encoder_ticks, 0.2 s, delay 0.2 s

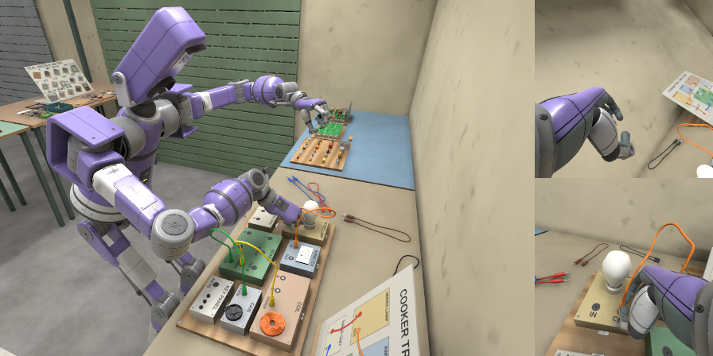R joints 92 18 -82 99 27 -74 101, 548 84 49, 7 37 -92, 98 -18 0, 1, tips 17 35 106, 18 56 109, 6 45 63, -10 43 56. L joints 120 75 -80 109 97 -22 -3, 590 215 336, 54 -38 -75, -61 44 -66, 13, tips 18 -27 106, 17 -67 108, 7 -43 74, -10 -40 66. Torso joints 401. Base. Camera 745 -697 694, -30 81 -50, 94 35 1
3098,2250,1115,3176,2351,1202,3198,1,17,35,106,18,56,109,6,45,63,-10,43,56,3416,2896,1135,3285,3152,1794,2009,13,18,-27,106,17,-67,108,7,-43,74,-10,-40,66,401,0,0,2048

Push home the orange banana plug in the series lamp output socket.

3080,2238,1104,3156,2337,1215,3201,0,20,54,94,23,36,95,7,45,63,-10,42,56,3414,2895,1136,3280,3162,1793,1999,13,17,-27,106,17,-67,108,7,-43,73,-10,-40,66,400,0,0,2048
